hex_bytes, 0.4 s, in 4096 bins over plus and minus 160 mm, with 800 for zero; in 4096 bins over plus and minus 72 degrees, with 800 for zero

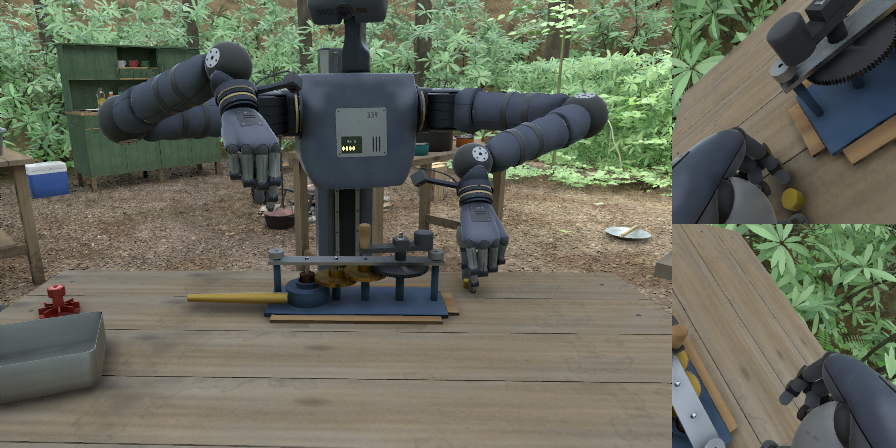R -110 170 747, 0 100 0, 42 0 -91, 23, tips 15 20 124, 16 73 125, 6 43 74, -10 40 66, -22 39 60. L 235 345 840, 0 100 0, 3 0 100, 19, tips 15 -22 124, 15 -70 125, 7 -43 74, -10 -41 65, -22 -40 57. Base. Camera 360, 0 27 96, 100 1 0

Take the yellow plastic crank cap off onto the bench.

800800800800800800C1780080080080080080080080080080080080080080080080E806720800800800C758008008007F17DB80280080080080180E80380980780D800800800
